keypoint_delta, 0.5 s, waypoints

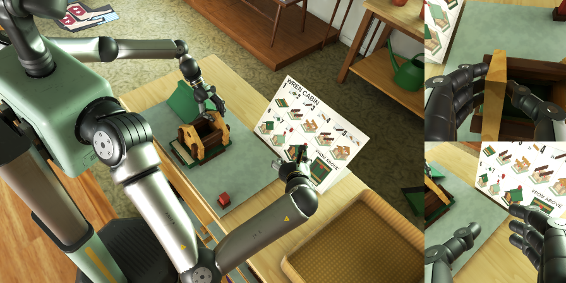R 273 887 600, 13 59 80, 99 0 -16, 36, tips 0 -28 144, 23 26 146, 0 26 147, -23 26 146. L 36 1036 934, 49 71 -50, -75 6 -66, 20, tips 0 20 145, 23 -17 147, 0 -18 146, -23 -18 146. Base. Camera 1181, 2 79 61, 100 -2 0

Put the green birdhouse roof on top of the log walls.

R500500500505500499496500501t500500500i500499500m500500500r500500500 L501472501489501490510500509t500506500i500493500m500494500r500494500 B500500500
